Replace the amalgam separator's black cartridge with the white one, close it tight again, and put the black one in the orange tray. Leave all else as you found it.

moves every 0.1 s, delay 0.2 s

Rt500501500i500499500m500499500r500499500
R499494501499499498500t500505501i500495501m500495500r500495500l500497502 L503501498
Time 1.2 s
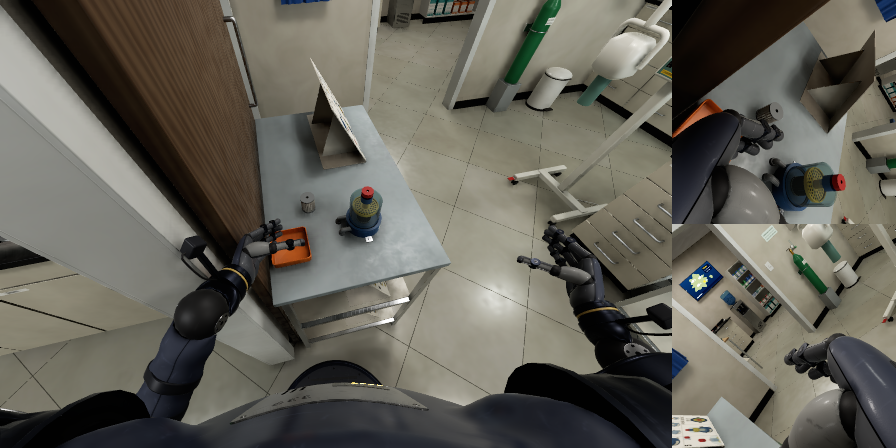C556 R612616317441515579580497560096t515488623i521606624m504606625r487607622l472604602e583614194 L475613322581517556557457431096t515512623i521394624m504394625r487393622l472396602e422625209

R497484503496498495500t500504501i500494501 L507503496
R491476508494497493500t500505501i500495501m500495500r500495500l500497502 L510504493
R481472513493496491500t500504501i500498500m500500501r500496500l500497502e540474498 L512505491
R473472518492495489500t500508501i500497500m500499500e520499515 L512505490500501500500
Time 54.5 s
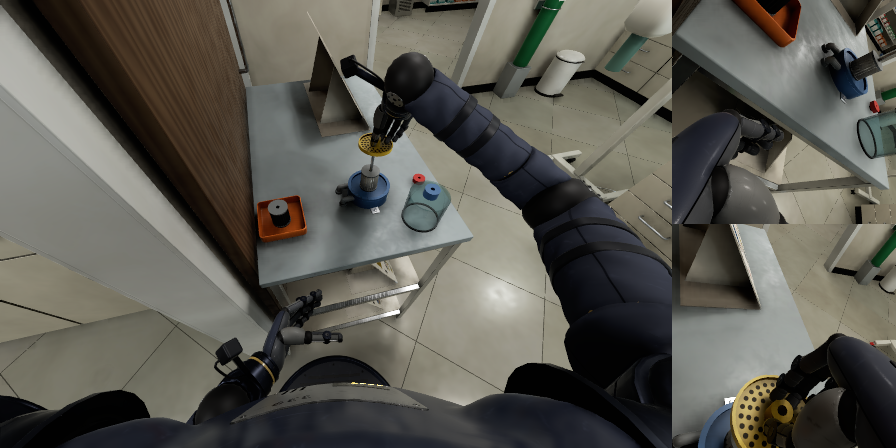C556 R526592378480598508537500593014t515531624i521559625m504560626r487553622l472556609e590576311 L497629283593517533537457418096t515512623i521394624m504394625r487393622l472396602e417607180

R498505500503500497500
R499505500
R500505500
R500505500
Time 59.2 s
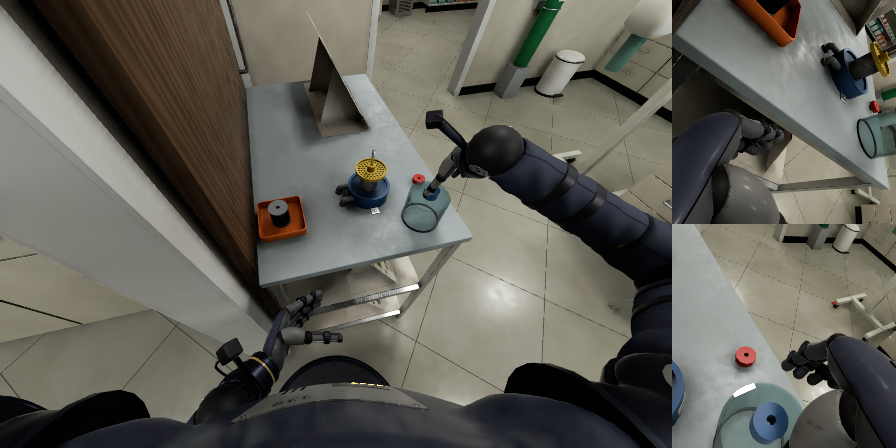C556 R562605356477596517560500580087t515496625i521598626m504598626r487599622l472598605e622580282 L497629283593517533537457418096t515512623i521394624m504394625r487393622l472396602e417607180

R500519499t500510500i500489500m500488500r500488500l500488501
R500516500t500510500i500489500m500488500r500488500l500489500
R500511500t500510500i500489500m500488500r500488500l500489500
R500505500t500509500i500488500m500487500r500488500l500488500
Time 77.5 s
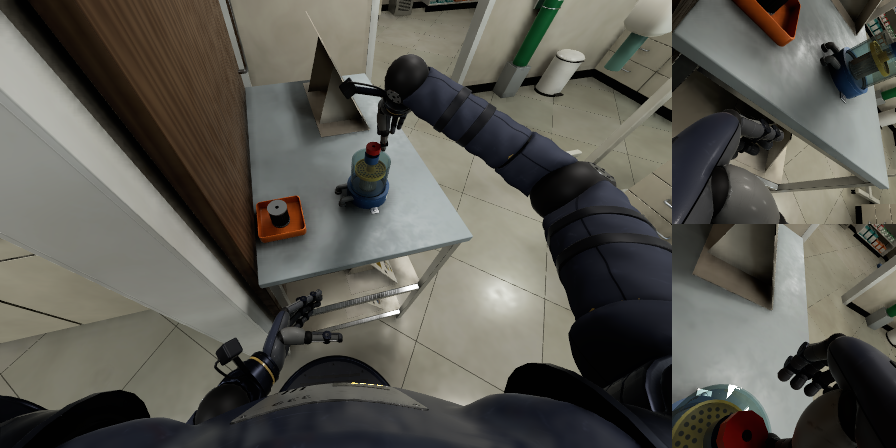C556 R531599386502600500510500600050t512519624i521584625m504584625r487585622l472586609e590569313 L496629283593517533537457418096t515512623i521394624m504394625r487393622l472396602e417607180

R480500515500491501500t510500501
R489500522500491500500t511506501
R502500523501491500500t505510501
R512501518501491500500t500512501
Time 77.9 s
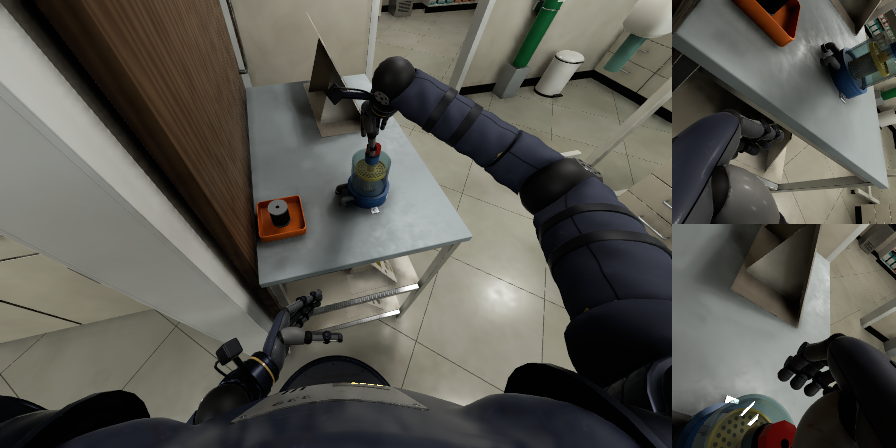C555 R521599386502600500494500600070t513499624i521584625m504584625r487585622l472586609e586569315 L497629284593517533537457418096t515512623i521394624m504394625r487393622l472396602e417607181

R520501508500491500500t495511500
R522501497500490500500t493506500
R519502486500490500500t491498500
R510503478500490500500t490491500
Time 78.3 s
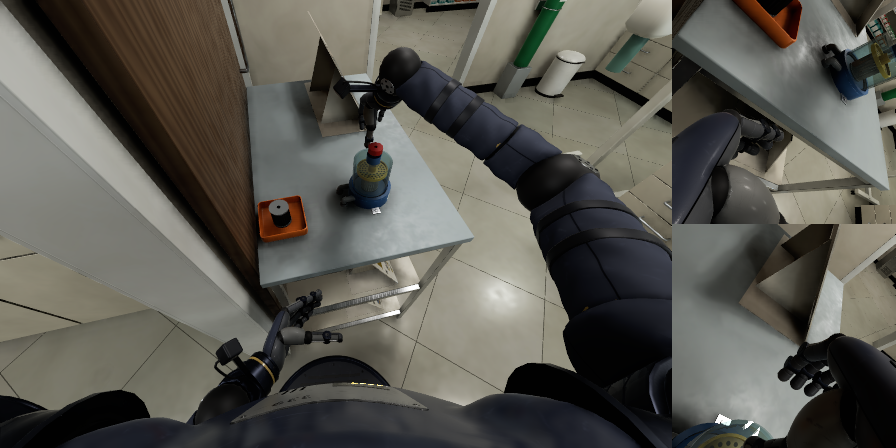C556 R523599392502600501482500598058t525511625i521584625m504584625r487585622l472586609e587568315 L497629283593517533537457418096t515512623i521394624m504394625r487393622l472396602e418607180

R496503476500490500500t493485500
R483502479500490501500t498484500
R475501488500490501500t502488500e496500502
R473500498500490500500t506493501
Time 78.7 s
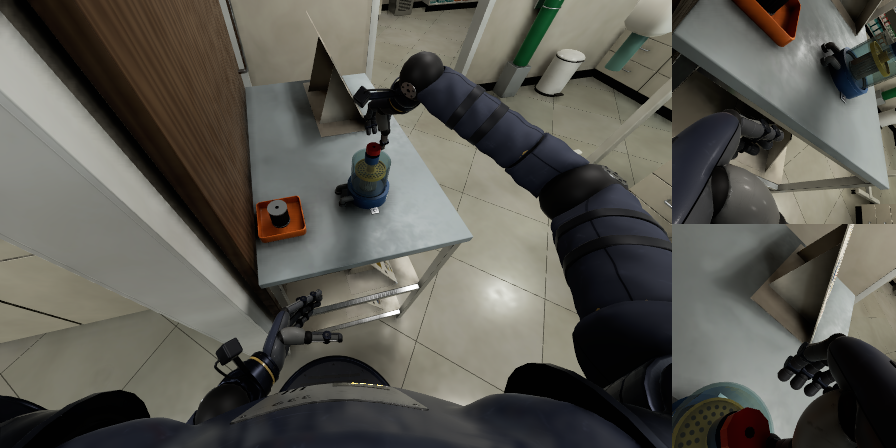C556 R527599386502600501468499595053t510516624i521584625m504584625r487585622l472586609e593570311 L496629283593517533537457418096t515512623i521394624m504394625r487393622l472396602e416607180

R476500509500490500500t509500501
R482500517500491501500t509506501
R494500521500491501500t505511501
R507501520501491500500t499512500
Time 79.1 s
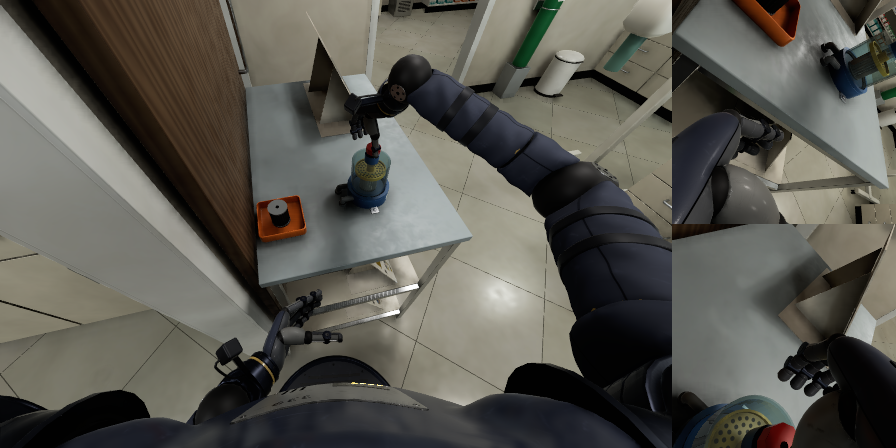C555 R518600384502600501454500589073t513497624i521584625m504584625r487585622l472586609e590569314 L497629284593517533537457418096t515512623i521394624m504394625r487393622l472396602e417607181

R517501513501491500500t495511500
R523501503500490500500t493506500
R523502491500490500500t491499500
R518503482500490500500t489491500
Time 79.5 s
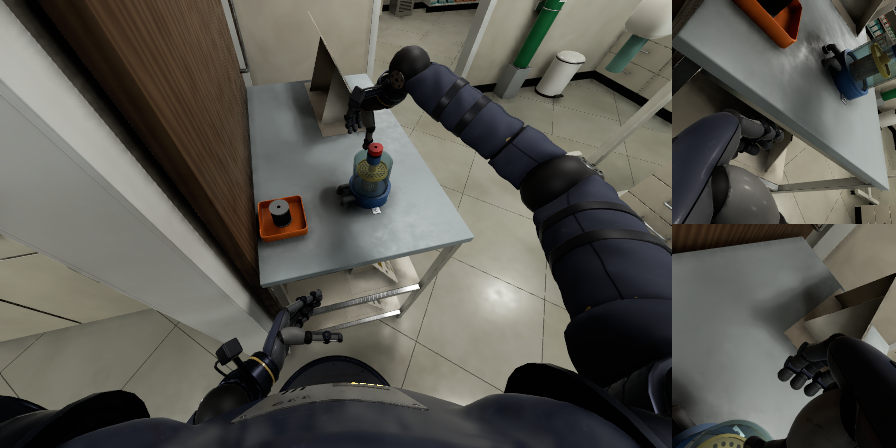C556 R519599390501600501444499583055t525514624i521584625m504584625r487585622l472586609e588568315 L497629283593517533537457418096t515512623i521394624m504394625r487393622l472396602e418607180

R506504476500490500500t492483501
R493503474500490500500t499480501
R481501480500490500500t504485501
R474500490500491500500t508492501
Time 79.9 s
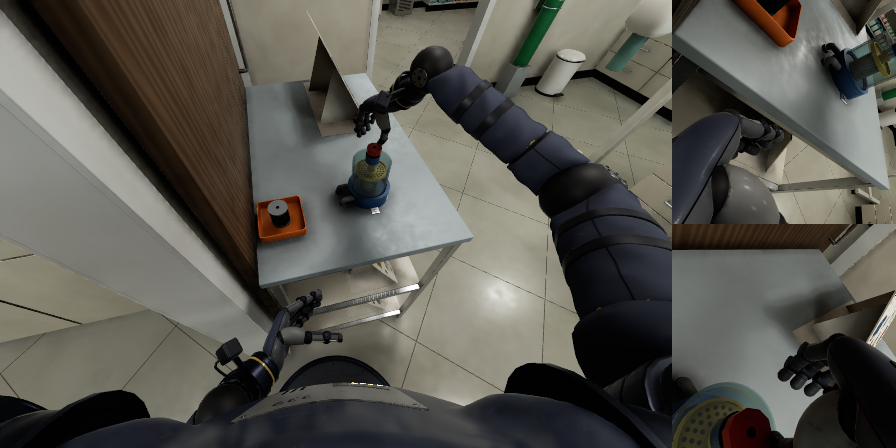C556 R524599385501600502433499574051t508518623i521584625m504584625r487585622l472586609e594570311 L497629283593517533537457418096t515512623i521394624m504394625r487393622l472396602e417607180

R474501502500491500500t509499501
R477500510500491501500t508505501
R481501511500494501500t503510501
R487501507t498512500
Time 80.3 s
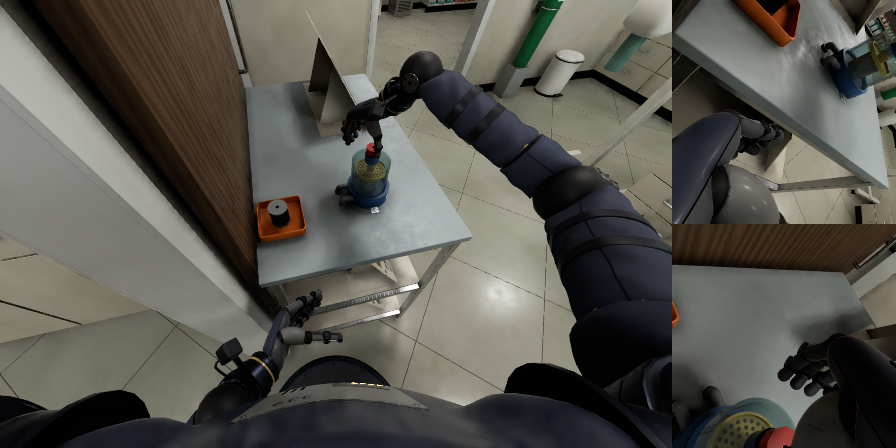C555 R517600381501600502424500565071t511498624i521584625m504584625r487585622l472586609e590571313 L497629283593517533537457418096t515512623i521394624m504394625r487393622l472396602e417607181

R499501491t496511500
R510500476t497505500e523501490
R521499477t498501500
R527499488
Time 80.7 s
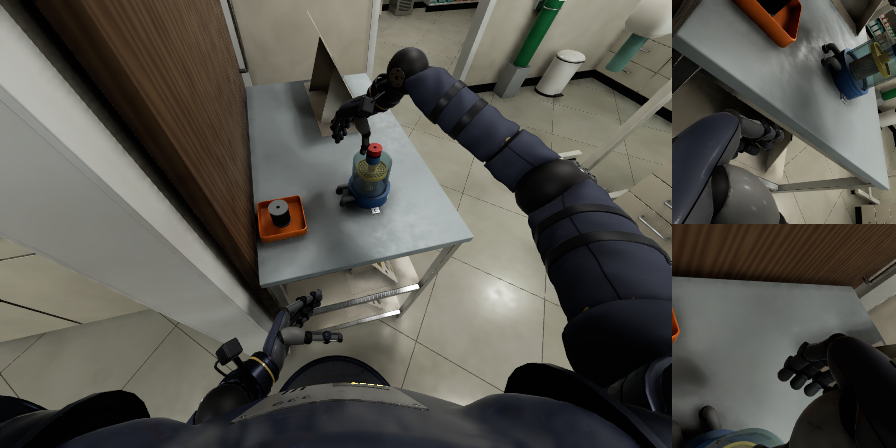C556 R511600381501600502420499560061t517508624i521584625m504584625r487585622l472586609e587570314 L497629283593517533537456418096t515512623i521394624m504394625r487393622l472396602e418607180

R529500500
R527501508
R517501506
hold
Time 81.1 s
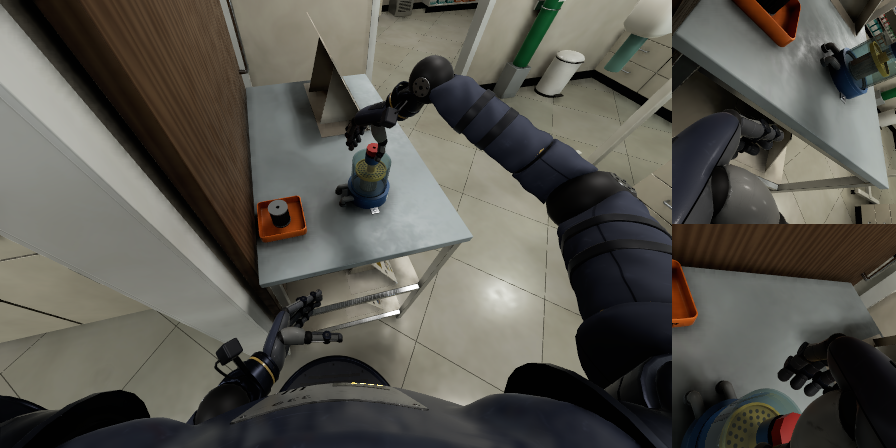C556 R521600376500600502420499560060t515510624i521584625m504584625r487585622l472586609e597571309 L497629283593517533537457418096t515512623i521394624m504394625r487393622l472396602e417607181

R500499500
hold
Rt500504500i500496500m500496500r500496500l500495500
R499500500500501500500t500512500i500488500m500488500r500488500l500488500
